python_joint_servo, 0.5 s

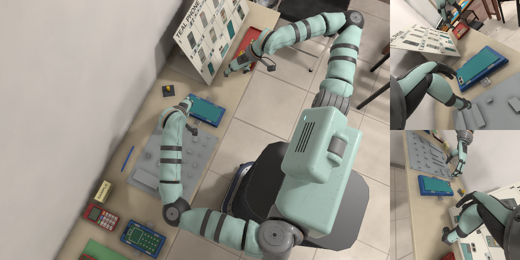R joints 9 97 6 131 109 -60 25, 410 -291 109, 0 1 -100, 80 61 1, 38, tips 13 6 97, 12 75 99, 5 37 62. L joints 84 29 -56 84 106 -77 6, 520 -75 78, 1 0 -100, -14 99 0, 66, tips 12 0 104, 20 -78 105, 5 -79 105. Torso joints 196. Base. Camera 307 298 1257, 13 -26 -96, -91 -42 0
right.servo_j([0.160, 1.699, 0.104, 2.286, 1.904, -1.048, 0.432])
right.gripper.move(0.038)
right.move_thumb(0.013, 0.006, 0.097)
right.move_index(0.012, 0.075, 0.099)
right.move_middle(0.005, 0.037, 0.062)
left.servo_j([1.464, 0.503, -0.981, 1.462, 1.854, -1.342, 0.107])
left.gripper.move(0.066)
left.move_thumb(0.012, 0.000, 0.104)
left.move_index(0.020, -0.078, 0.105)
left.move_middle(0.005, -0.079, 0.105)
torso.move(0.196)
base.move(0.000, 0.000, 0.000)

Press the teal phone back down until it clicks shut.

right.servo_j([0.166, 1.699, 0.097, 2.284, 1.903, -1.050, 0.433])
right.gripper.move(0.046)
right.move_thumb(0.013, -0.001, 0.102)
right.move_index(0.012, 0.079, 0.103)
left.servo_j([1.428, 0.915, -0.991, 2.047, 1.701, -1.334, 0.751])
left.gripper.move(0.067)
left.move_thumb(0.012, 0.001, 0.104)
